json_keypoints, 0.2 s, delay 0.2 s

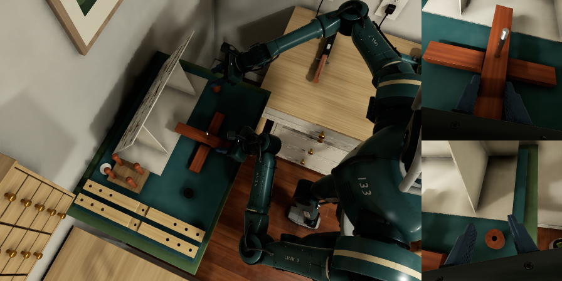R 602 -277 88, 68 19 -71, 27 -96 0, 49. L 494 -53 54, 71 -4 -70, -7 -100 -2, 35. Base. Camera 375 341 1117, 14 -34 -93, -94 -34 -2
{"right": {"points": [520.1, -300.1, 172.7, 592.4, -244.4, 87.6, 610.7, -310.5, 87.5]}, "left": {"points": [409.3, -47.7, 138.7, 492.3, -80.0, 53.7, 496.3, -25.1, 54.6]}, "base": [0.0, 0.0, 0.000]}

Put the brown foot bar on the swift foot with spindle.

{"left": {"points": [409.2, -47.8, 128.2, 493.6, -62.5, 43.6, 495.0, -42.6, 43.9]}}
